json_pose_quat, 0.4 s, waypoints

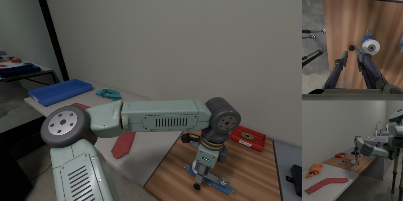R 570 -88 89, 3 3 -100, 94 -33 2, 26. Base. Camera 245 19 523, 87 18 -46, 20 -98 0
{"arm": {"position": [0.570, -0.088, 0.089], "rotation": [0.002, -0.814, -0.580, -0.022], "gripper": 0.026}, "base": [0.000, 0.000, 0.000]}

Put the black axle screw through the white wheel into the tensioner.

{"arm": {"position": [0.566, -0.087, 0.061], "rotation": [0.001, -0.784, -0.621, -0.003]}}
